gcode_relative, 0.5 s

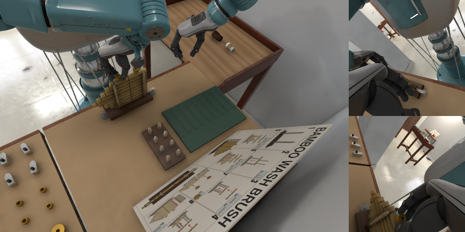R 395 -18 160, -1 0 -100, -83 -56 1, 12, tips 15 32 124, 24 60 126, 6 58 125. L 445 200 183, 0 1 -100, 50 86 0, 24, tips 15 -28 124, 24 -66 125, 6 -66 125. Base. Camera 802 -163 586, -39 39 -84, 60 80 9

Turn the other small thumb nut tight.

T1 G91 G1 X0.0 Y-0.3 Z-0.5 A0.3 B-0.1 C-56.6 S0.0
T1 M100 (thumb) 1.2 7.7 -2.6
T1 M100 (index) -0.7 -2.8 -1.6
T1 M100 (middle) 0.0 -3.7 -1.8
T2 G91 G1 X0.0 Y0.0 Z0.0 A0.0 B0.0 C0.0 S23.8
